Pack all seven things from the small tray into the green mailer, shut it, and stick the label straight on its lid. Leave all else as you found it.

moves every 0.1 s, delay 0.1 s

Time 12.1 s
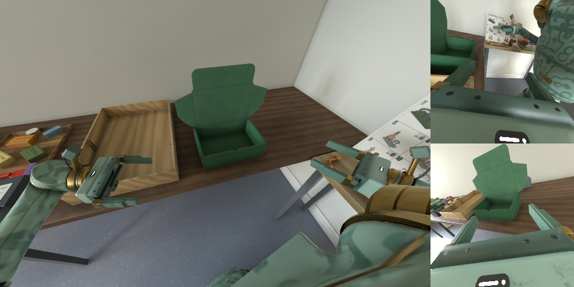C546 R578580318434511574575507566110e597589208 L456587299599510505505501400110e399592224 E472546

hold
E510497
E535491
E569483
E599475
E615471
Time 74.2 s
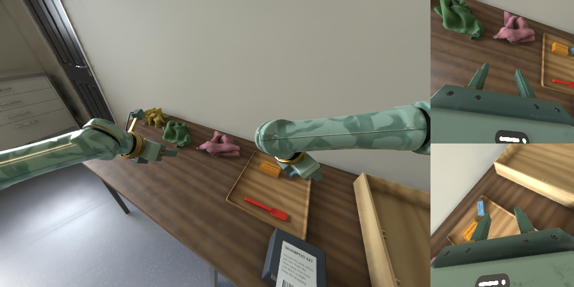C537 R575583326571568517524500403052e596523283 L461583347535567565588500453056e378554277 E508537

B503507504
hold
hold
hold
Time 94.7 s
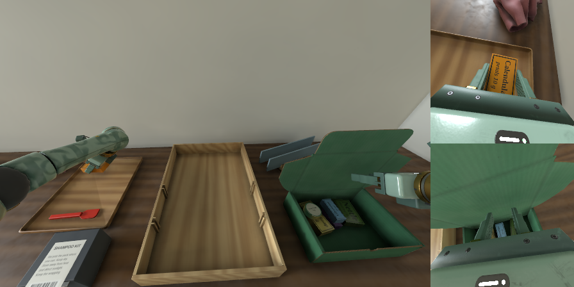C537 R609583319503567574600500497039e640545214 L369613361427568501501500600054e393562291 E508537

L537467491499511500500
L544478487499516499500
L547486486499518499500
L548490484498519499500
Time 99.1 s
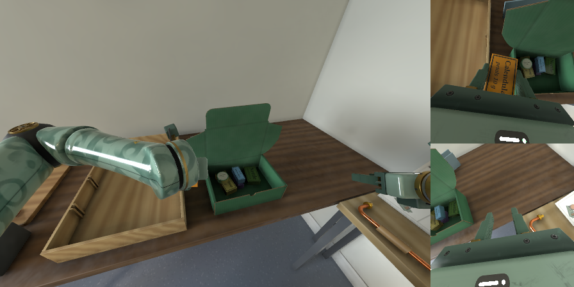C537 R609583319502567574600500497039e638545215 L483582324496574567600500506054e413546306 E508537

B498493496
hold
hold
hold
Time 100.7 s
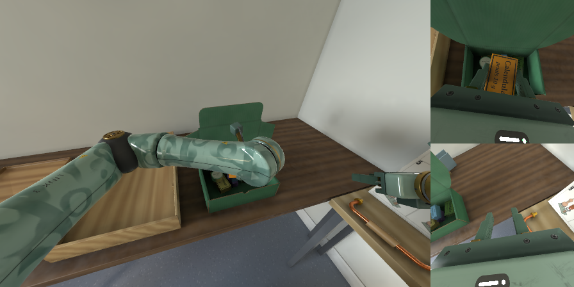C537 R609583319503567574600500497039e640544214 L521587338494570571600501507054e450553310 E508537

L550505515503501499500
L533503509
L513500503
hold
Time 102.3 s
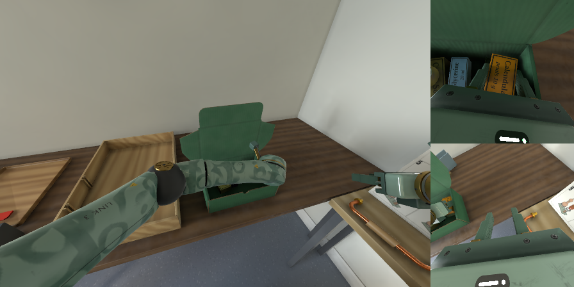C537 R609582319503567574600500497039e640544214 L540618361495568573600500506054e474567300 E508537

hold
hold
L497498499
L495498499
L493499498
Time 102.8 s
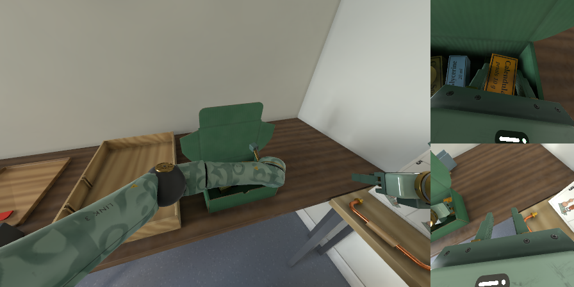C537 R609583319503567574600500497039e640545214 L540618361496568573600500506054e473568300 E508537

L493500498
hold
L499500499
hold
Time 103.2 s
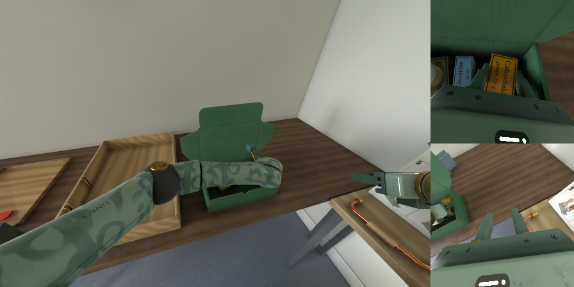C537 R609583319503567574600500497039e640545214 L537618360496568573600500506054e470568301 E508537

hold
L500499500500500500510
hold
hold
hold
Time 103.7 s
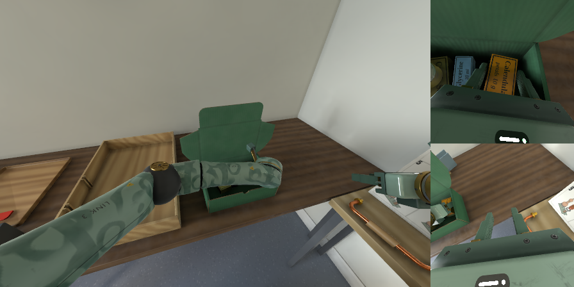C537 R609583319503567574600500497039e640545214 L537618360496568573600500506064e471568301 E508537

L500497499
L500480496
L500462492
L499450486e492478509
L496449481e492478509
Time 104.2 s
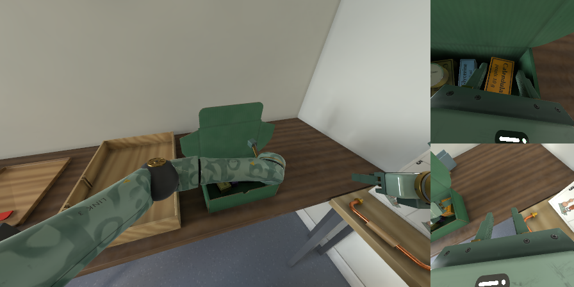C537 R609583319502567574600500497039e640544213 L537610359496568573600500506064e469565303 E508537

L481457480500496500500e484484510
L463470483500491501500
L448482487501487501500
L441490489501486501500
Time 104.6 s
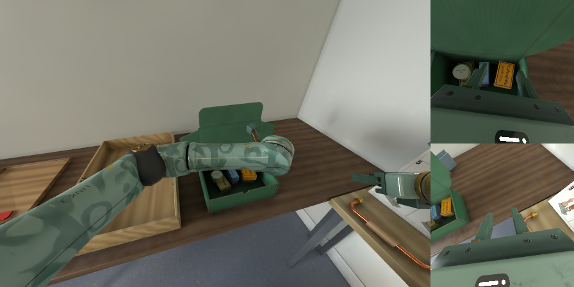C537 R609583319502567574600500497039e640545214 L530593351492568573599500511064e462558307 E508537

L439495490500485501500e461490508
L439496491500485501500e461473507
L438495490500484501500e461459506
L437495489500484501500e462456502
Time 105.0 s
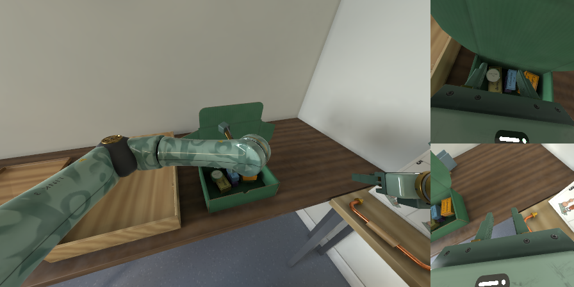C537 R609582319502567574600500497039e640544213 L506590347478567571595500530064e445554310 E508537

L437496489499484501500
L437495489499484501500
L438496489500485501500
L439496489500485501500
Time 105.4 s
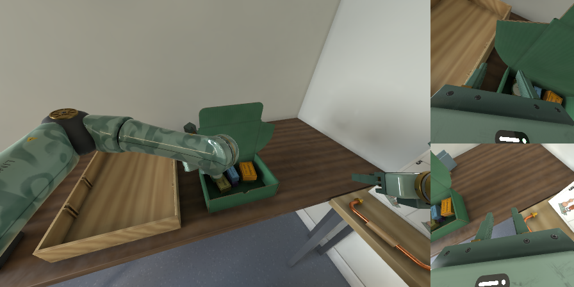C537 R609583319502567574600500497039e640545214 L481588342463567564587500549064e429539310 E508537

L438497489500484501500
L438497490500483501500e461489485
L438499491500483501500
L437502492499482501500
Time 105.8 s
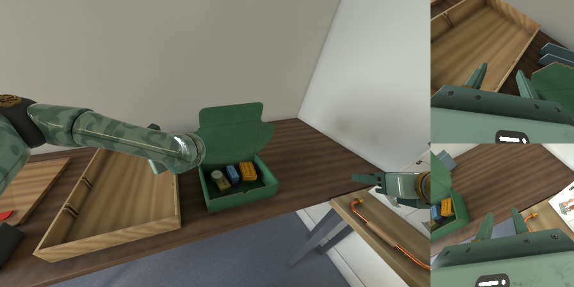C537 R609583319502567574600500497039e640545214 L456587338450566556575500566064e413532304 E508537

L438503494500482501500
L438504495500481501500
L438505495500481501500
L438506496500480501500e467510476
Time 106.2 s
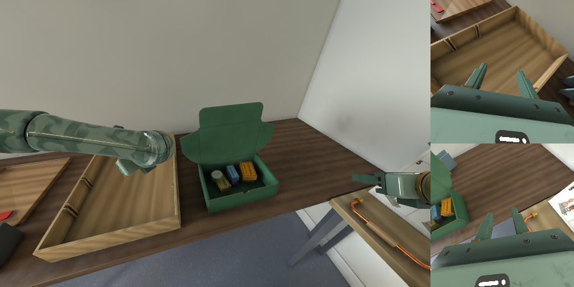C537 R609582319502567574600500497039e640545213 L431588336438566542556501583064e397531296 E508537

L439506496501481501500e471511476
L439507496501481501500e474510476
L439506496500481501500e476510476
L440507495500481501500
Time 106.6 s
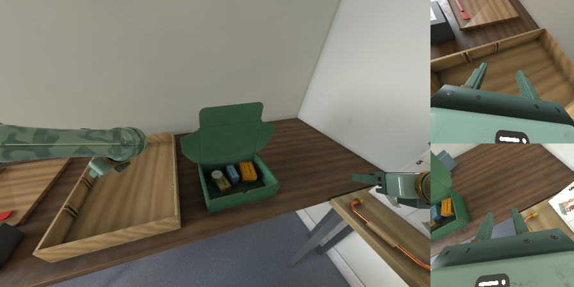C537 R609582319502567574600500497039e640544213 L405590334428565524532500595064e385535285 E508537

L440506495500481501500
L441506495501481501500
L441506496501481501500
L445506496501482501500
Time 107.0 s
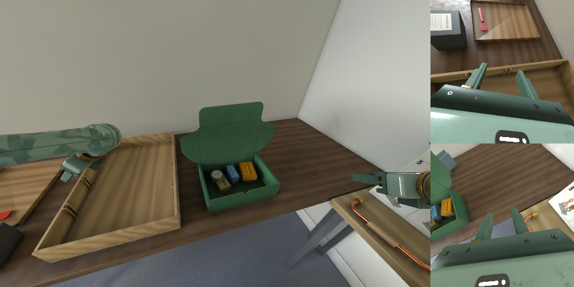C537 R609582318502567574600500497039e640544213 L381593332424565503505501600064e377539276 E508537

L465503497500489501500
L486501498500496501500
hold
hold
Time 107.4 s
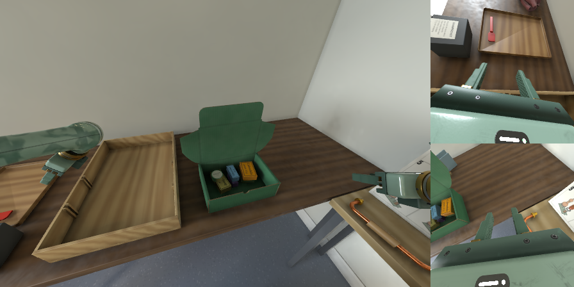C537 R609582318503567574600500497039e640544213 L366595331424564491488501599064e376541274 E508537

hold
hold
B501503505
B505512519
B510523537
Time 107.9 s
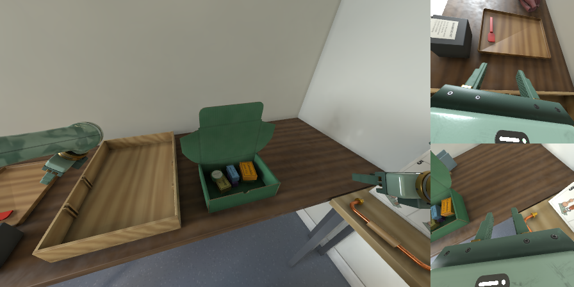C537 R609582319502567574600500497039e640544214 L365594331424564491488500599064e375541274 E508537

B514532552
B515535556
B514532552
L501498499 B510523538
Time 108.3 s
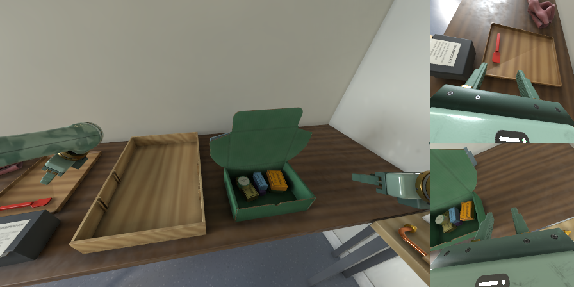C537 R609582318502567574600500497039e640544213 L366595331424564491488500599064e376541273 E508537

B505511519
hold
hold
hold
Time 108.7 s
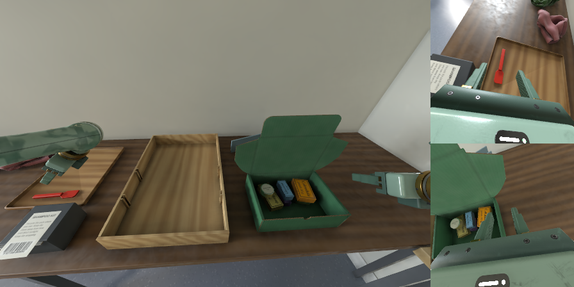C537 R609582318503567574600499497039e640544213 L366595331424564491488500599064e376541274 E509537

hold
hold
hold
L487516499500500500471
